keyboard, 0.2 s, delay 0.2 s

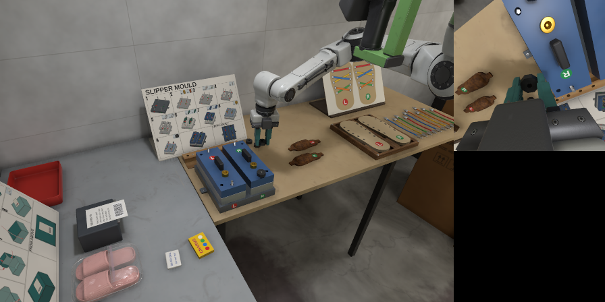R 137 597 898, 0 100 1, -99 0 -11, 29. Base. Camera 717, 1 58 81, 100 -1 0

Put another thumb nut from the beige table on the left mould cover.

> a25 f1 s40 q25 x9
